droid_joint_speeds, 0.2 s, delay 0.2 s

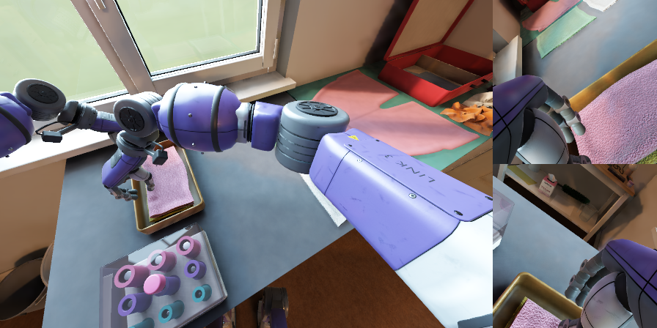R joints 106 -12 -87 72 95 -61 -39, 369 272 106, 0 0 -100, -45 89 0, 24, tips 15 27 125, 23 67 125, 6 66 125, -10 40 66. L joints 100 69 -80 81 117 -58 -64, 527 341 90, 0 0 -100, -45 89 0, 23, tips 15 -28 124, 24 -66 125, 6 -66 125, -10 -40 66. Torso joints 346. Base. Head 0 55. Camera 181 0 494, 57 0 -82, 0 -100 0

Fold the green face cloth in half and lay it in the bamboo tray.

[0.00, 0.00, 0.00, 0.01, 0.00, 0.00, 0.00, 0.75, 0.000, 0.000, 0.000, 0.000, 0.000, 0.000, 0.000, 0.000, 0.000, 0.000, 0.000, 0.000, 0.01, 0.02, 0.01, 0.03, -0.01, -0.01, 0.03, 0.76, 0.000, 0.000, 0.000, 0.000, 0.000, 0.000, 0.000, 0.000, 0.000, 0.000, 0.000, 0.000, 0.000, 0.000, 0.000, 0.00, 0.00, 0.00]
